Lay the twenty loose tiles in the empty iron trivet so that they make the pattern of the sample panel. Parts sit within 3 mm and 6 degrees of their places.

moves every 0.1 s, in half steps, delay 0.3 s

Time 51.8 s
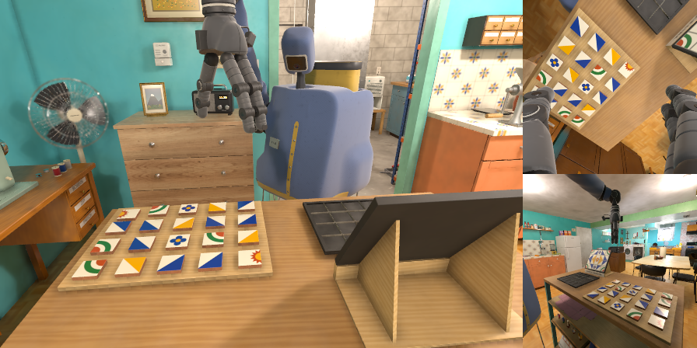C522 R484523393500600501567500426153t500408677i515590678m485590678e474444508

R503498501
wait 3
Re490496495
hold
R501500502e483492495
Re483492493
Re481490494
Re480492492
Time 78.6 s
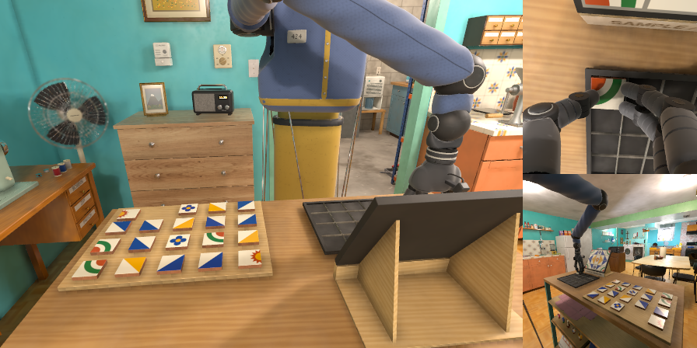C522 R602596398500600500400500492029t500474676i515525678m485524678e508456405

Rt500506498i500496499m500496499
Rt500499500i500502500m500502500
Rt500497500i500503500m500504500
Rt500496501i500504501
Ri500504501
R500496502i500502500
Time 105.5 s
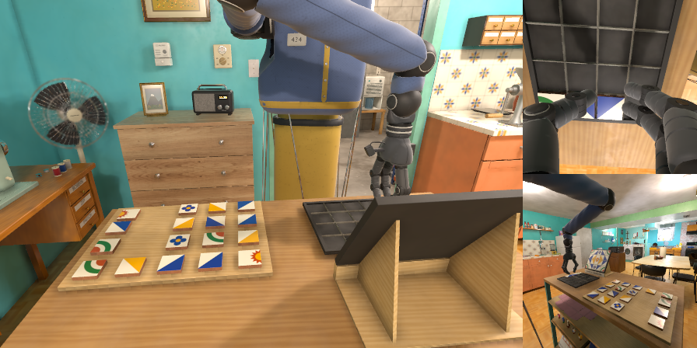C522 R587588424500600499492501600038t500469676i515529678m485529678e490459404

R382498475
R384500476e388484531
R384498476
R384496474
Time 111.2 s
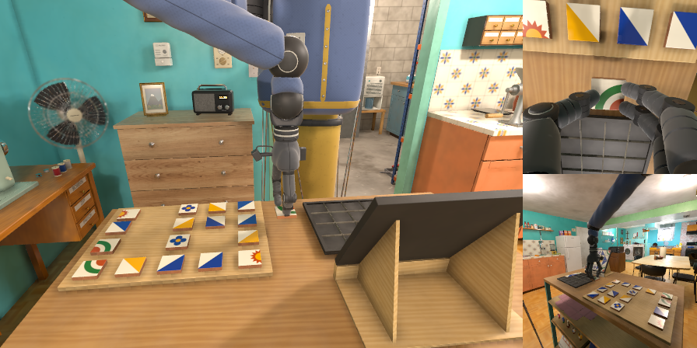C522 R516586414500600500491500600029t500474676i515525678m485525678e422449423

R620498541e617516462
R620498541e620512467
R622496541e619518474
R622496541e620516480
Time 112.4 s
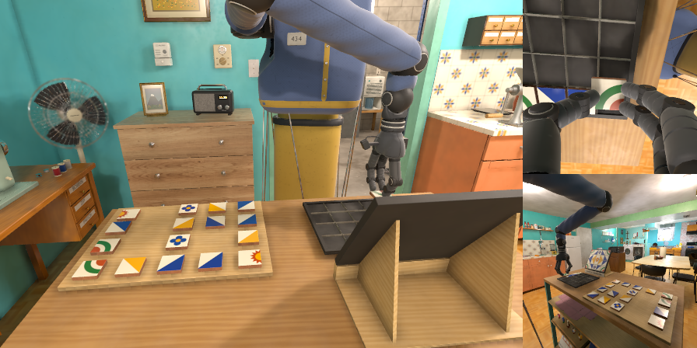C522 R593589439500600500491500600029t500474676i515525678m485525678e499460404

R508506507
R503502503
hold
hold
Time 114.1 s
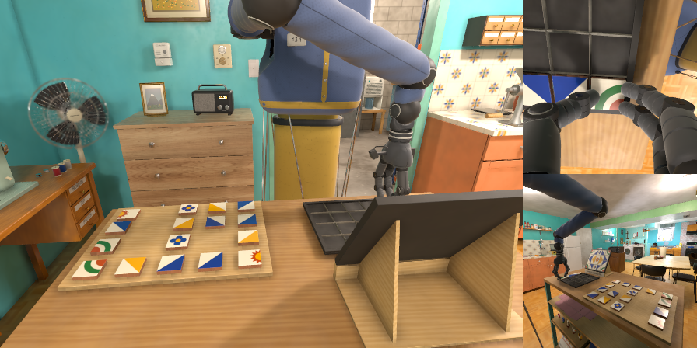C522 R599596441500600500492500600029t500474676i515525678m485525678e508467405

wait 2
Rt500512496m500491497
Rt500507497i500495498m500495498
Rt500501500i500501500m500501500
Rt500497500i500503500m500503500
R502496502t500496501m500504501
R502492502i500503501
R494484501t500497500i500503500m500503500
R478470503i500502500
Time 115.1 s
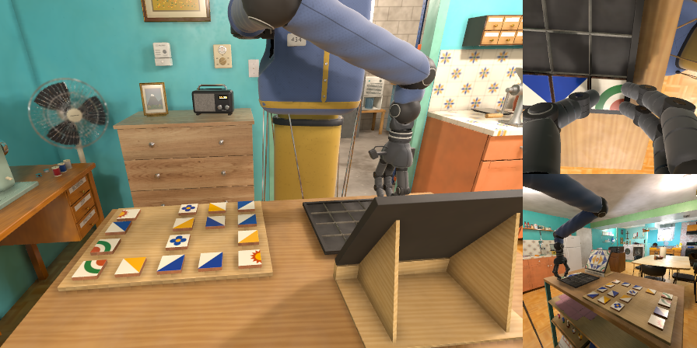C522 R599596441500600500492500600029t500474676i515525678m485525678e508467405

R457462501t500499500m500501500
R431466501
R408474502
R390482502e387476500
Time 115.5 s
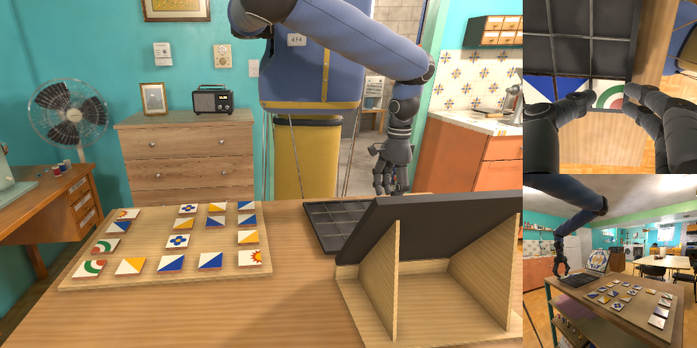C522 R599594441500600500492500600038t500469677i515529678m485529678e506464405

R378490502e379478506
R373494501
R375498501
R375498501
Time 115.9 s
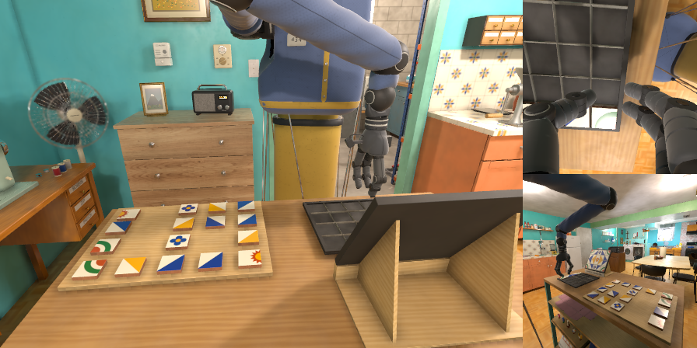C522 R578587441501600499492501600039t500469677i515529678m485530678e486458404

R376500503e368486535
R376498503
R375498501
R375498501e361492566
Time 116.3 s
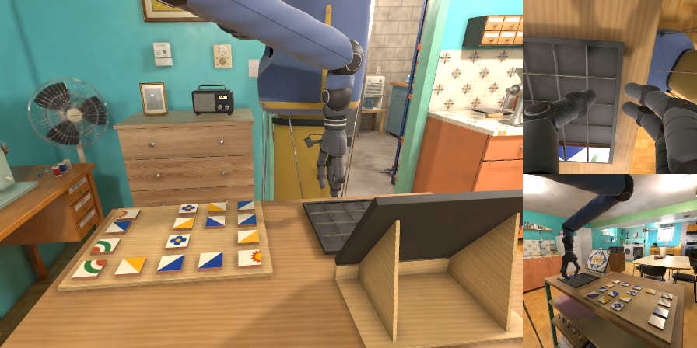C522 R550586441501600500492500600039t500469677i515529678m485530678e457456409

R379500500e365490573
R385502501500498502500e376490577
R396502501
R413506503
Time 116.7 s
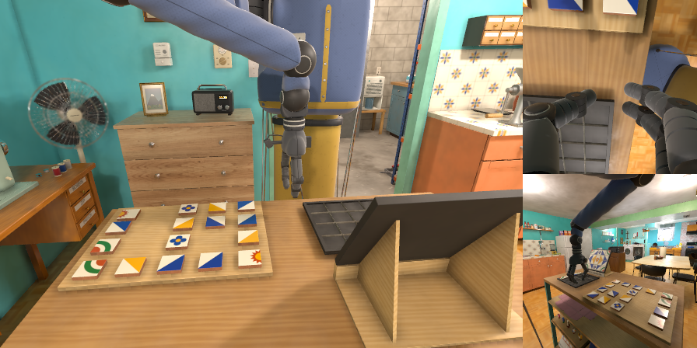C522 R521587441501600500492500600039t500469677i515529678m485530678e426453421

R431510501
R451512501
R469508501
R484506501
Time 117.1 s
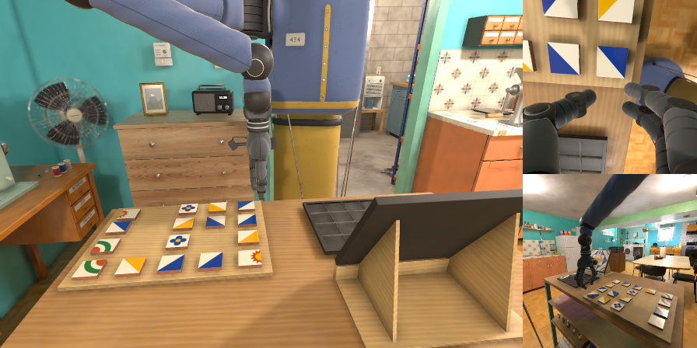C522 R498588441501600500491500600039t500469677i515529678m485530678e402452437

R492504502e490502510
Re495496505
hold
hold
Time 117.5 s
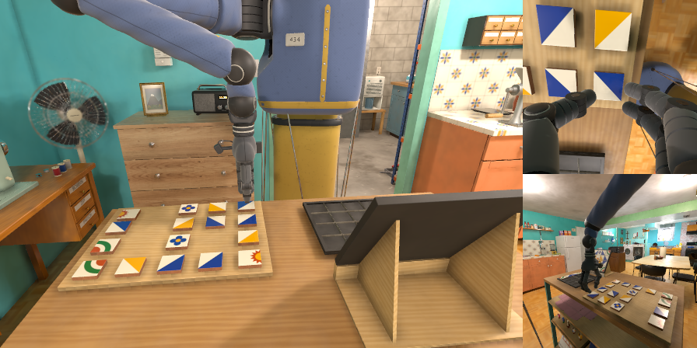C522 R489590441501600500491500600039t500469677i515529678m485530678e394454444

hold
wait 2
R504496501
hold
R504498501
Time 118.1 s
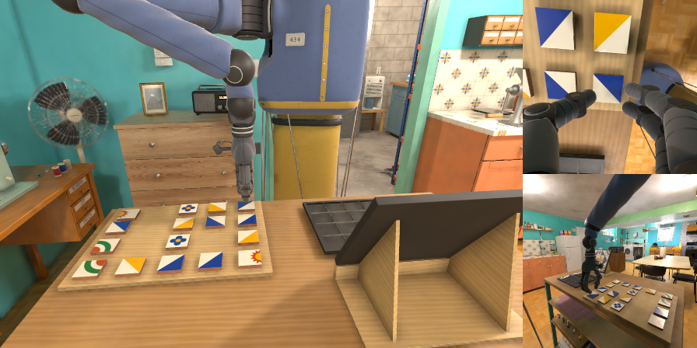C522 R489591441500600500491500600039t500469677i515529678m485530678e394453444

hold
hold
R502508502
R502518502
R502520502
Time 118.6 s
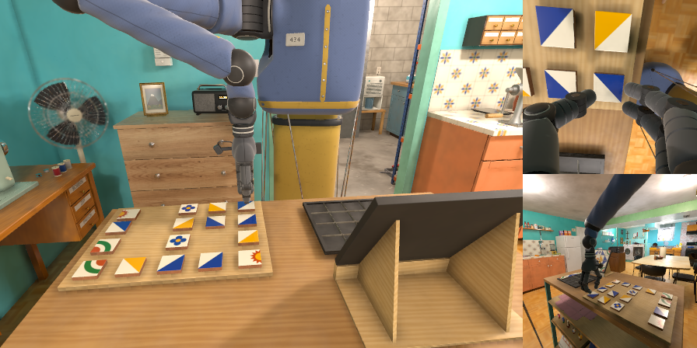C522 R489591441500600500491500600039t500469677i515529678m485530678e394453444

R502518502
R502514502
R502508502
R502502502
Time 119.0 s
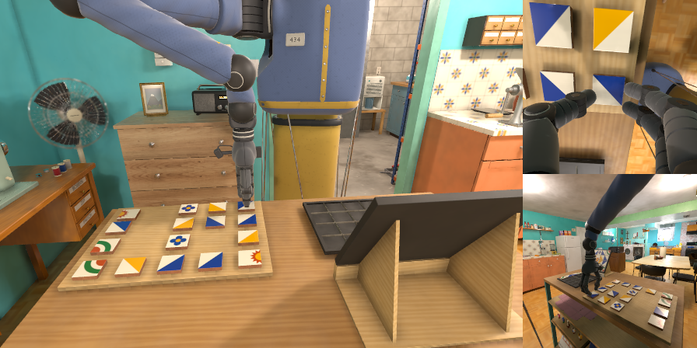C522 R489594441500600500491500600039t500469677i515529678m485530678e395456443

hold
R502498502t500504500i500496500m500495500
Rt500511500i500489500m500489500
Rt500504499i500497500m500497499
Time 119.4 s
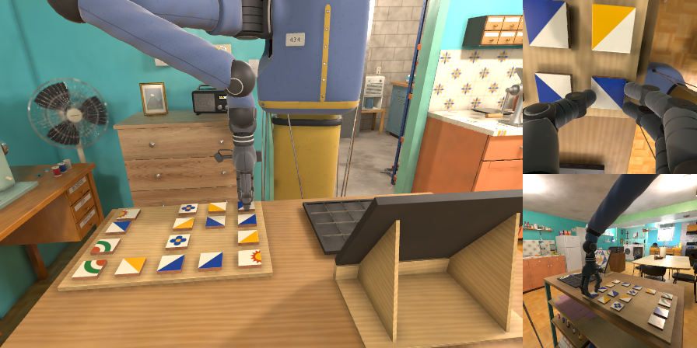C522 R489597441500600500491500600039t500469677i515529678m485530678e395458443

R502500502t500510497i500492498m500492497
Rt500514494i500489496m500489496
Rt500515495
hold
hold
